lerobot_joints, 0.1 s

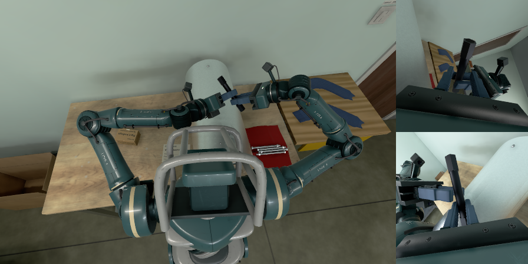R joints 107 70 -60 119 -52 68 15, 361 -153 1192, 32 78 -55, 79 -54 -30, 17. L joints 114 25 -77 122 51 -44 -55, 372 -130 1214, 49 -86 -15, -45 -40 80, 40. Torso joints 305. Base. Camera -54 28 1728, 48 -5 -87, -11 -99 -1
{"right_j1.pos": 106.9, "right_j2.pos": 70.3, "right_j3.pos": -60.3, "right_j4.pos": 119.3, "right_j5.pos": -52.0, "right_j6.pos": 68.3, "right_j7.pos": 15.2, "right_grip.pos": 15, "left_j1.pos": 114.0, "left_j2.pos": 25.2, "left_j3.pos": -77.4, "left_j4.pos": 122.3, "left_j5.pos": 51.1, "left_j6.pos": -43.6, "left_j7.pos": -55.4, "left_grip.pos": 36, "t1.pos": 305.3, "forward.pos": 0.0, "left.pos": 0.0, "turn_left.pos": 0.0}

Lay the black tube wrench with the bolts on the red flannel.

{"right_j1.pos": 107.5, "right_j2.pos": 71.8, "right_j3.pos": -59.0, "right_j4.pos": 118.0, "right_j5.pos": -49.9, "right_j6.pos": 70.7, "right_j7.pos": 13.9, "right_grip.pos": 0, "left_j1.pos": 114.7, "left_j2.pos": 27.8, "left_j3.pos": -76.7, "left_j4.pos": 124.8, "left_j5.pos": 52.6, "left_j6.pos": -43.9, "left_j7.pos": -55.6, "left_grip.pos": 36, "t1.pos": 305.3, "forward.pos": 0.0, "left.pos": 0.0, "turn_left.pos": 0.0}
